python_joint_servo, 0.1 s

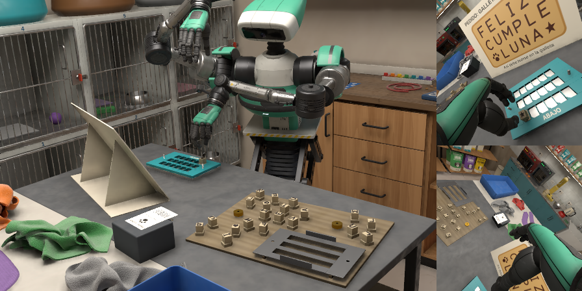R joints 127 38 -68 94 -96 107 -127, 479 -131 425, 0 0 -100, 100 0 0, 96, tips 15 -12 123, 21 106 124, 4 106 125, -13 107 122, -28 104 102. L joints 91 -3 -86 108 44 -92 86, 355 -202 98, 3 -5 -100, -93 36 -5, 26, tips 15 -27 124, 24 -67 126, 6 -67 125, -10 -40 65, -21 -40 59. Torso joints 224. Base. Camera 1975 468 667, -89 -33 -32, -33 94 -6
right.servo_j([2.221, 0.670, -1.187, 1.640, -1.668, 1.871, -2.209])
right.gripper.move(0.096)
right.move_thumb(0.015, -0.012, 0.123)
right.move_index(0.021, 0.106, 0.124)
right.move_middle(0.004, 0.106, 0.125)
right.move_ring(-0.013, 0.107, 0.122)
right.move_little(-0.028, 0.104, 0.102)
left.servo_j([1.589, -0.050, -1.502, 1.878, 0.776, -1.611, 1.503])
left.gripper.move(0.026)
left.move_thumb(0.015, -0.027, 0.124)
left.move_index(0.024, -0.067, 0.126)
left.move_middle(0.006, -0.067, 0.125)
left.move_ring(-0.010, -0.040, 0.065)
left.move_little(-0.021, -0.040, 0.059)
torso.move(0.224)
base.move(0.000, 0.000, 0.000)

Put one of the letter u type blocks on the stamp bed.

right.servo_j([2.219, 0.669, -1.188, 1.637, -1.669, 1.869, -2.211])
left.servo_j([1.588, -0.049, -1.502, 1.876, 0.776, -1.609, 1.501])
left.move_thumb(0.015, -0.026, 0.124)
left.move_index(0.024, -0.068, 0.126)
left.move_little(-0.022, -0.039, 0.059)
base.move(0.003, 0.002, -0.030)
